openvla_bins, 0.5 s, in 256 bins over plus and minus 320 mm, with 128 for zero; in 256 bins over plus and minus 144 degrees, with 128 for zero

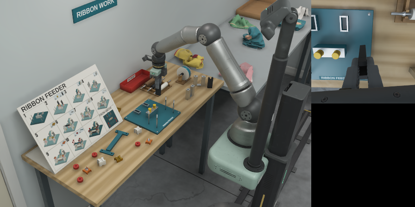R 15 -99 1906, 0 81 58, 48 -51 72, 12. Base. Camera 1174, 1 -81 -58

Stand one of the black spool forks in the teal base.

102 145 136 128 132 131 17 128 128 128
